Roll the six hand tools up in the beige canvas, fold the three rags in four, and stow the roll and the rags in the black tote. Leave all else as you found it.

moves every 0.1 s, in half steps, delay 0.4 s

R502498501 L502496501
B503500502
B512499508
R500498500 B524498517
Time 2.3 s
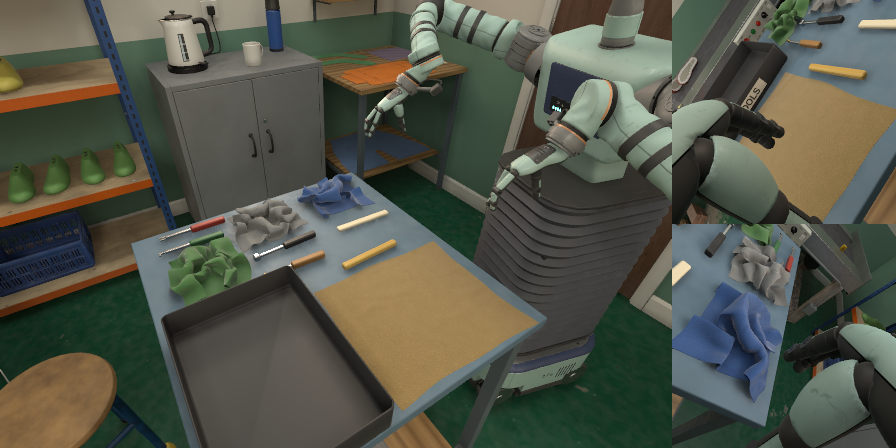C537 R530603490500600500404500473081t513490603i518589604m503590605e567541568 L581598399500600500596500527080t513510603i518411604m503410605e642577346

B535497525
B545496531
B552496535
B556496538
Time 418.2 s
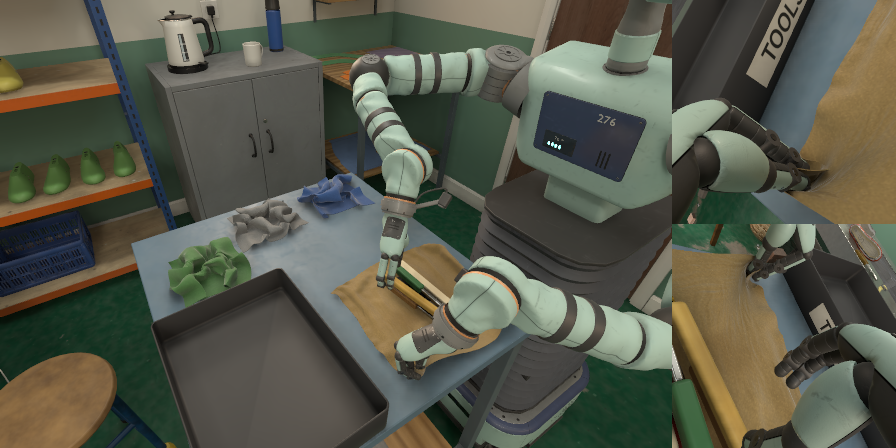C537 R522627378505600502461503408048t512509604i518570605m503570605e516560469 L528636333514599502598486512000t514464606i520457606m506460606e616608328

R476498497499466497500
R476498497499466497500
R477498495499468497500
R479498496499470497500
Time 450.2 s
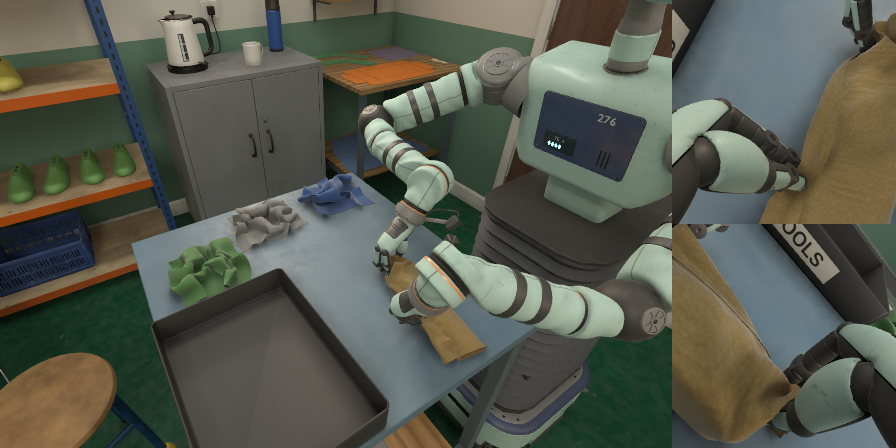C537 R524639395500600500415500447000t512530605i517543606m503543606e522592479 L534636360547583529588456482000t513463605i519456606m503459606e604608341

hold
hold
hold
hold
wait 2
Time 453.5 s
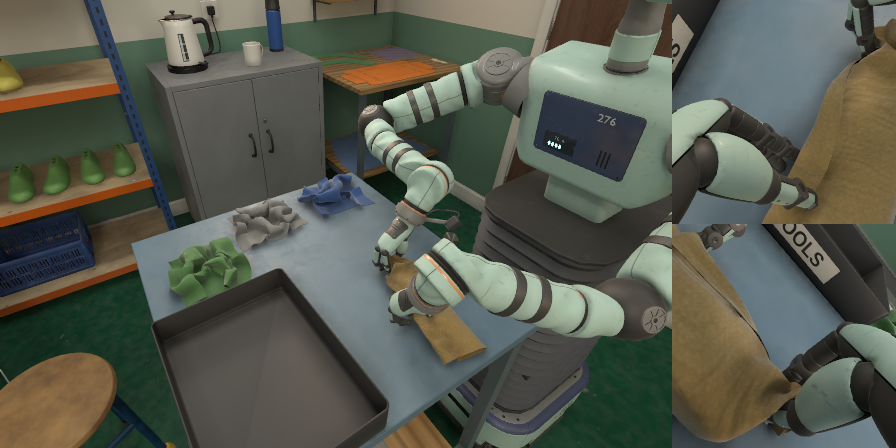C537 R524639394500600500415500447000t512531605i518543605m502541605e522592479 L533634360547583529588456482059t513494607i519423608m502422608e603607341

L492474490499498502500
L499478490496494502500
L509484489492490505500
L519488488487486509500
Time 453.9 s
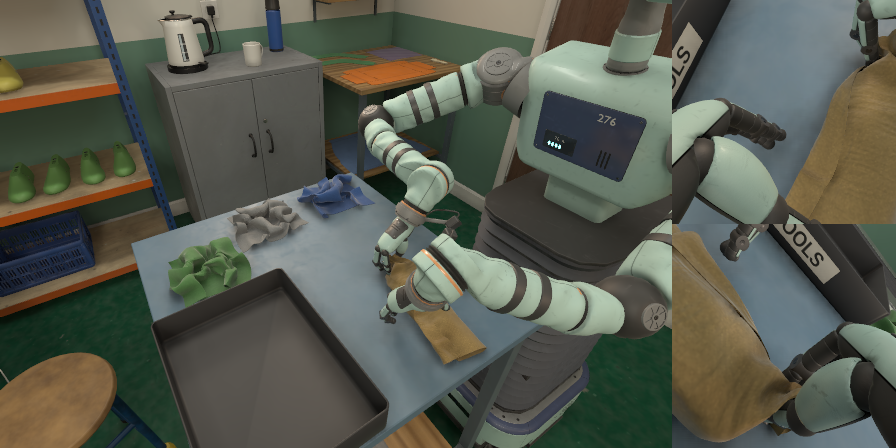C537 R524639394500600500415500447000t512531605i518543605m502541605e522592479 L532631359547583529588456482080t513510603i517414605m503411605e602605340

L527492486484480514500
L530494486483478515500
L530494486483478513500
L529494488483478513500
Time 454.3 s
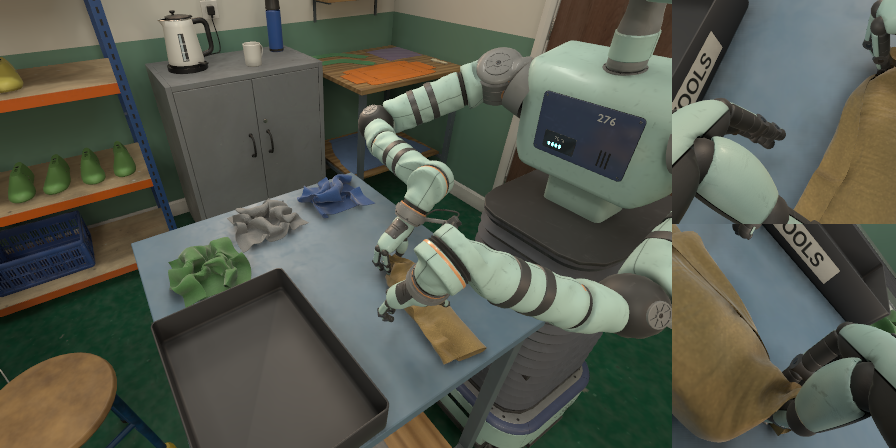C537 R524639394500600500415500447000t512531605i518543605m502541605e522592479 L531627357544585529590457488080t513510603i517413605m503410605e602603338

L530496486483478513500e534526495
L530496486483478513500
L530496486483478513500
L529496488483478513500
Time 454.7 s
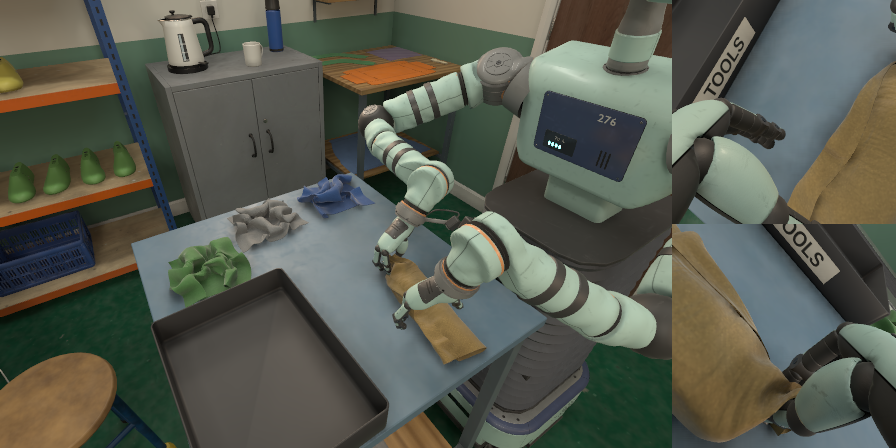C537 R524639394500600500415500447000t512531605i518543605m502541605e522592479 L537626353529593522594468510080t513510603i517413605m503410605e613610333

L529496488483480513500
L525498490484482511500
L523502493486484510500
L520510498489486510500
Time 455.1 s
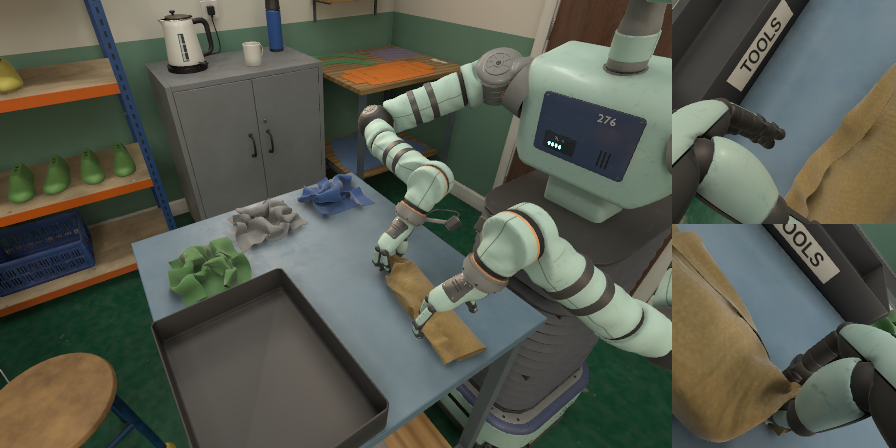C537 R524639394500600500415500447000t512531605i518543605m502541605e522592479 L543626350517597514594479527080t513510603i517413605m503410605e619615332

L517516503493490507500
L515518507496494507500
L511514505497496505500
L507506504498498503500
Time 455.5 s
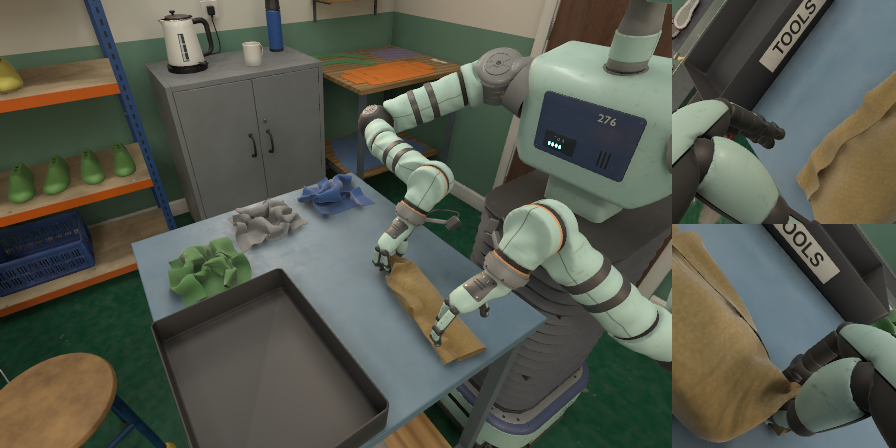C537 R524639394500600500415500447000t512531605i518543605m502541605e522592479 L548626347505600503590494544080t513510603i517413605m503410605e627619332

L503500502
hold
hold
hold
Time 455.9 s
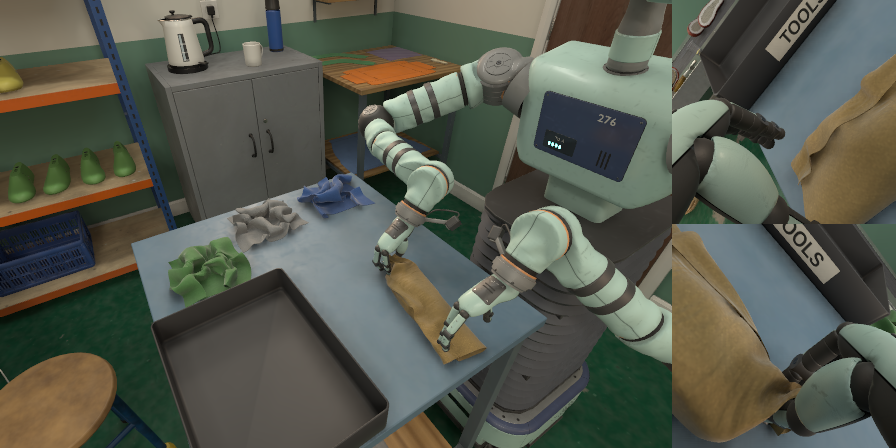C537 R524639394500600500415500447000t512531605i518543605m502541605e522592479 L551630348501600500588499548080t513510603i517412605m503410605e631621333

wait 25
L498506499
L496518500500502500500
L496528500
L497532501
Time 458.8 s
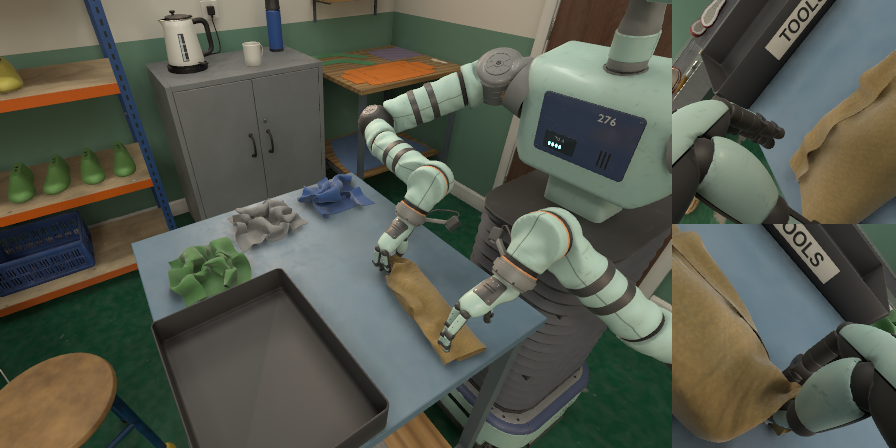C537 R524639394500600500415500447000t512531605i518543605m502541605e522592479 L551630348500600500588500548080t513510603i517412605m503410605e631622333

L500528500
L502520501
L502510501
hold
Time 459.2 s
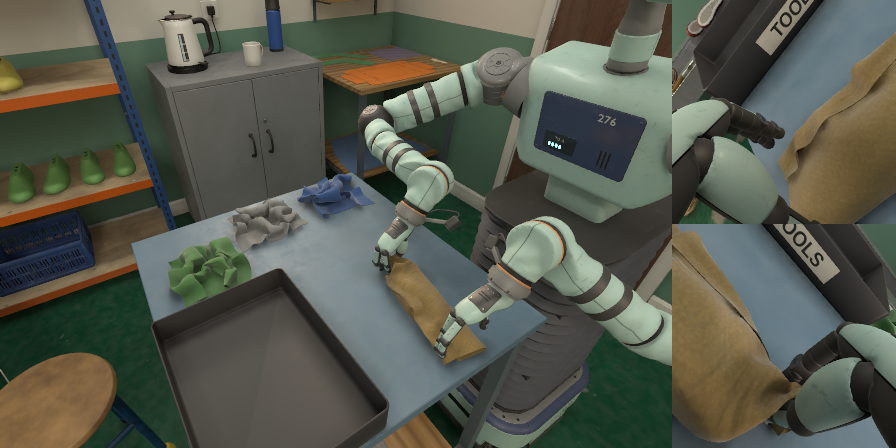C537 R524639394500600500415500447000t512531605i518543605m502541605e522592479 L550636348500600500588500547080t513510603i517412605m503410605e633622333

hold
hold
Lt500497501i500502501m500501500
Lt500490502i500506501m500505500
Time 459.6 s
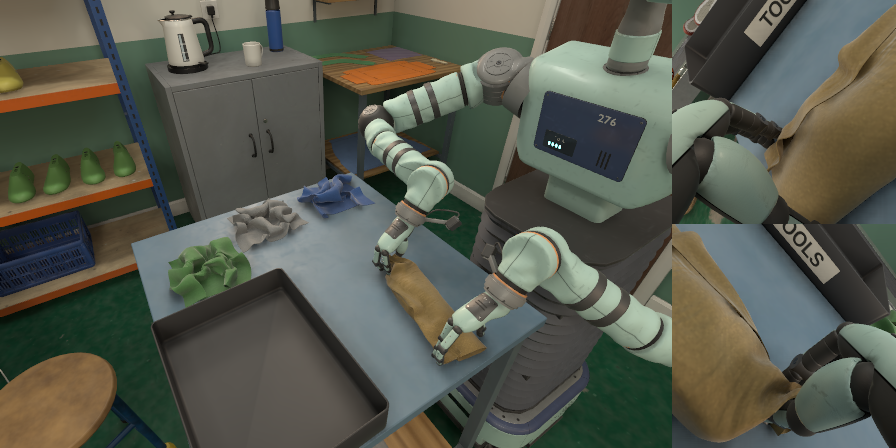C537 R524639394500600500415500447000t512531605i518543605m502541605e522592479 L550640348500600500588500547080t513510603i517412605m503410605e635623333

hold
Li500504500m500505500
Lt500496500i500504500m500505500
Lm500505500
Lt500497500i501504500m500505500
Lt500497500i501504500m500505500
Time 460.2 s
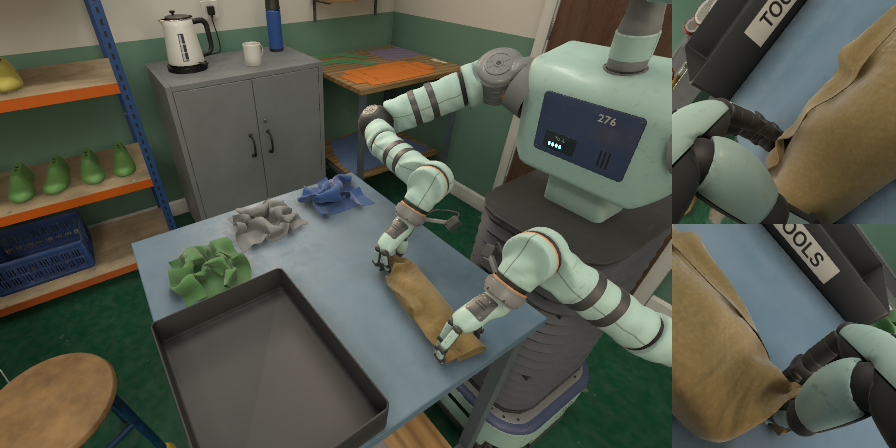C537 R524639394500600500415500447000t512531605i518543605m502541605e522592479 L550640348500600500588500547073t513502605i517418606m503415605e635623333

Lt500496500m500505500
Li500504500m500505500
Lt500497500i500504500m500505500
Lt500497500i500504500m500505500
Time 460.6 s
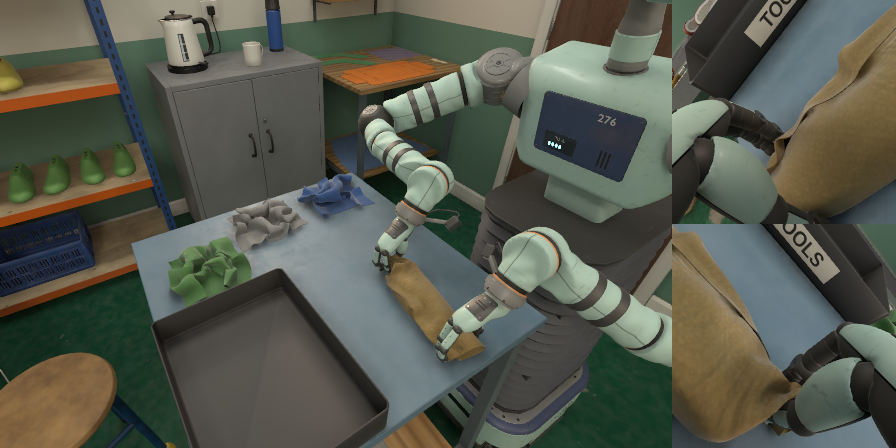C537 R524639394500600500415500447000t512531605i518543605m502541605e522592479 L550640348500600500588500547063t513498605i518423606m503422605e635623333

Lt500496500i500504500m500505500
Li500504500m500505500
Lt500497500i500504500m500505500
Lt500496500i500504500m500505500
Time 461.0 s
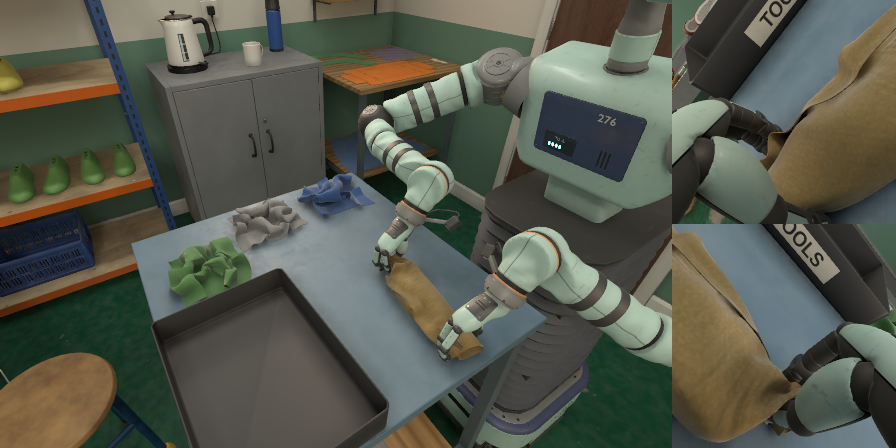C537 R524639394500600500415500447000t512531605i518543605m502541605e522592479 L550640348500600500588500547055t513495605i518427606m503427605e635623333

Li500505500m500505500
Lt500496500i500505500m500505500
Lt500496500i500506500m500505500
Lt500496500i500506500m500505500
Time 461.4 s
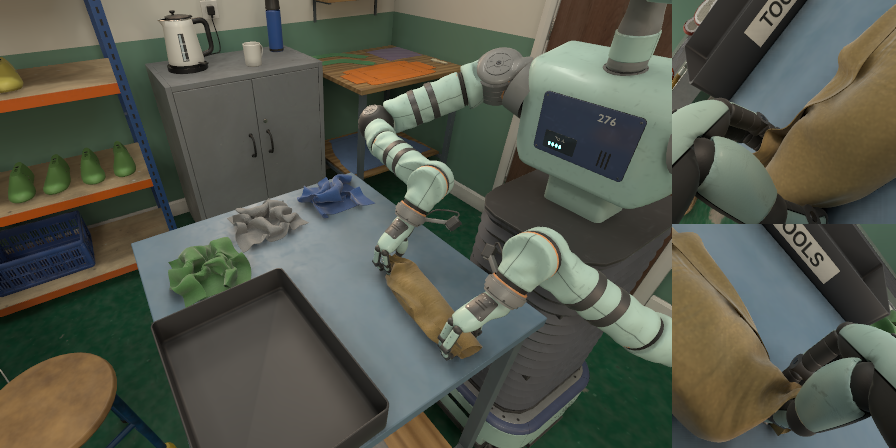C537 R524639394500600500415500447000t512531605i518543605m502541605e522592479 L550640348500600500588500547046t513492605i518432606m503433605e635623333

Lt500495500i500506500m500505500
Lt500495500i500506500m500505500
Lt500495500i500506500m500505500
Lt500495500i500507500m500505500
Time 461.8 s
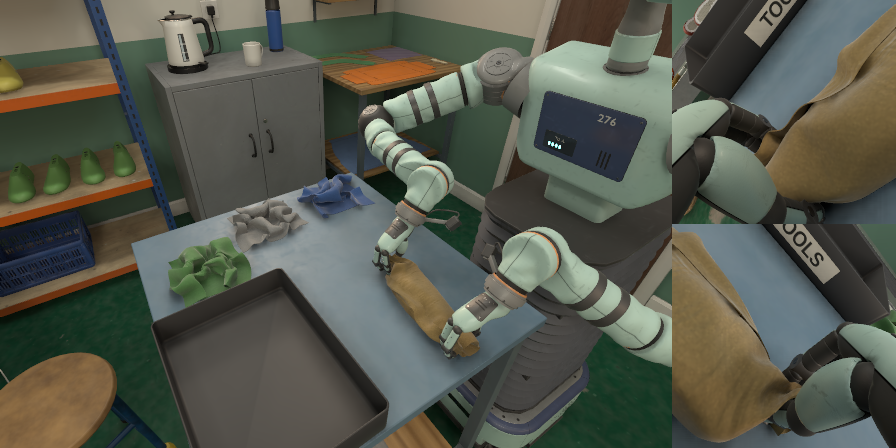C537 R524639394500600500415500447000t512531605i518543605m502541605e522592479 L550640348500600500588500547035t513487605i518438606m504440605e635623333

Lt500494500i500507500m500505500
Lt500494500i500507500m500505500
Lt500494500i500507500m500506500
Lt500493499i500508499m500506499
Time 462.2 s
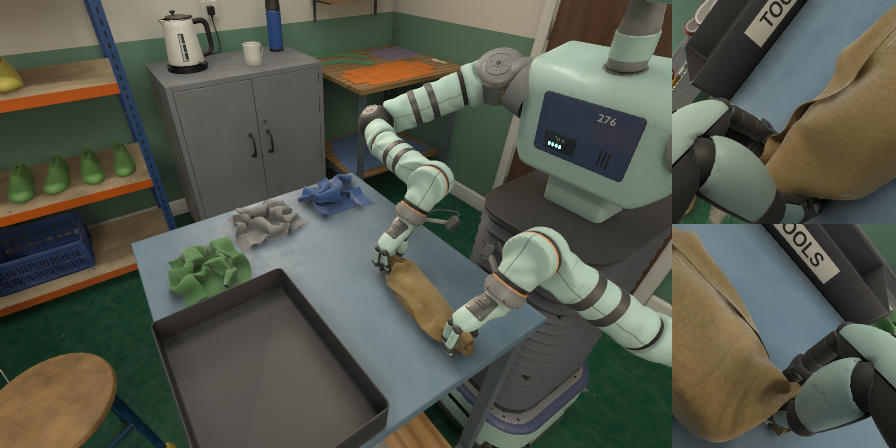C537 R524639394500600500415500447000t512531605i518543605m502541605e522592479 L550640348500600500588500547024t513482605i518445606m504446605e635623333

L502498501t500493499i500508498m500506499
Lt500494500i500507498m500505500
Lt500494500m500504501
Lt500493500i499505499m500505500
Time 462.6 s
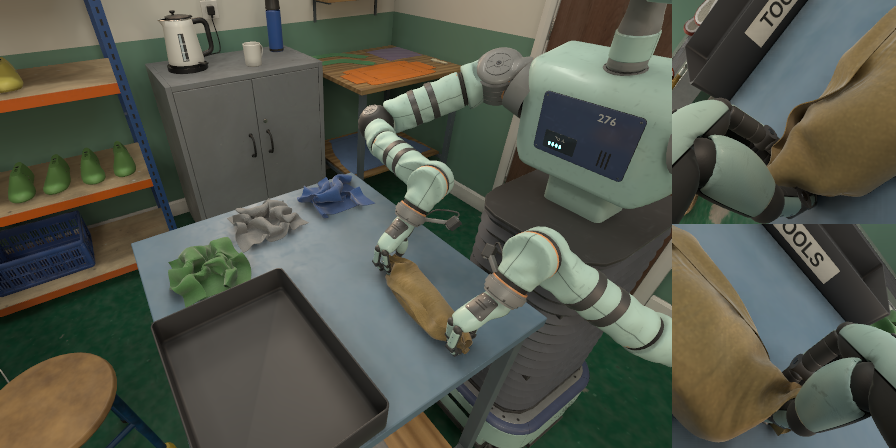C537 R524639394500600500415500447000t512531605i518543605m502541605e522592479 L550639348500600500588500547009t513475605i518454606m504453605e635623333

Lt500494498i499502499m500502499
Lt501480493i498512495m500506496
Lt503468485i497520490m501511494
Lt504463480i496523487m501513493
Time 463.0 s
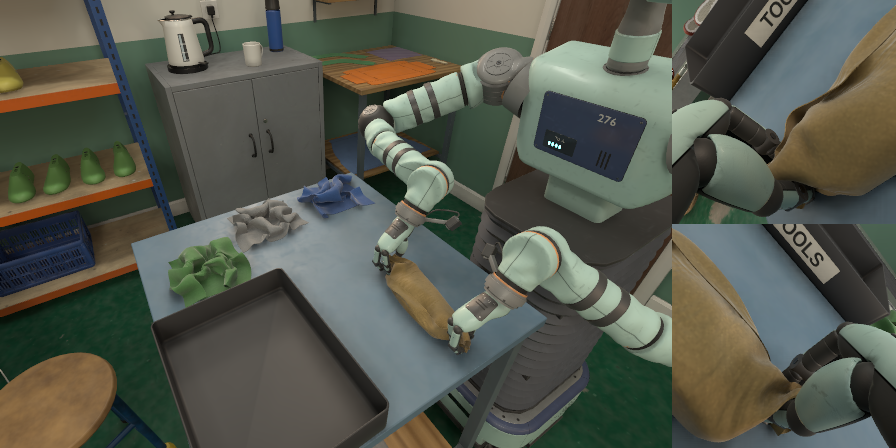C537 R524639394500600500415500447000t512531605i518543605m502541605e522592479 L550639348500600500588500547003t513473606i519457606m503457606e635623333

hold
hold
hold
Lt504464481
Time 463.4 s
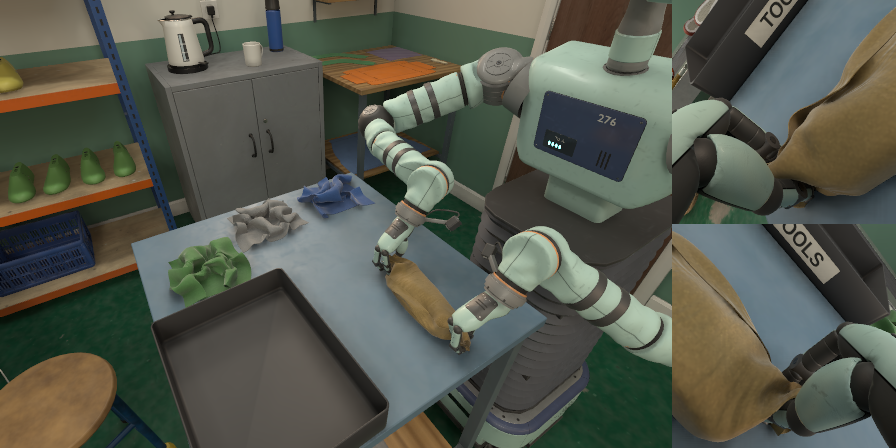C537 R524639394500600500415500447000t512531605i518543605m502541605e522592479 L550639348500600500588500547000t513471605i519459605m503460605e635623333

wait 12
R500500500503500495500 L500498500504500493500
R498498499507500488500 L498496499508500486500
R497496498511500483500 L497496498511502483500
R497494498512500481500 L498494499511502483500
R498494496512500481500 L498494499512500481500
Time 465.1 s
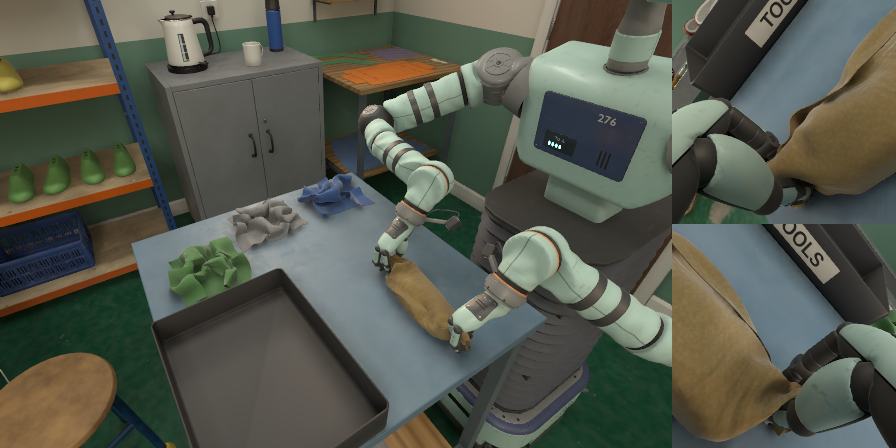C537 R524639394501600500415501447000t512531605i518543606m502541605e522592479 L550639348501600500588499547000t513471605i518458606m504460605e635623333

R498492496512500481500 L498494499512498481500
R497492498512500481500 L498492499512500481500
R497492498512500481500 L497492498512500481500
R497494498512500481500 L497494498512500481500
